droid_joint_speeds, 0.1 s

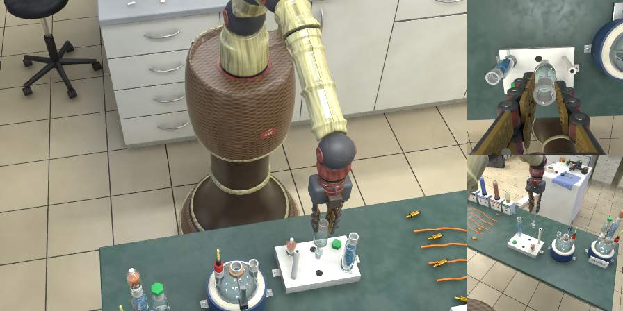R joints 13 33 19 66 0 62 5, 727 -155 301, -1 0 -100, -30 -95 0, 24. Torso joints 298. Camera 1405 -765 1568, -59 31 -75, 48 88 -1

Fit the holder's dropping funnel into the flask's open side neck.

[0.21, -0.08, -0.14, -0.09, 0.00, 0.30, -0.21, 1.00, 0.000]
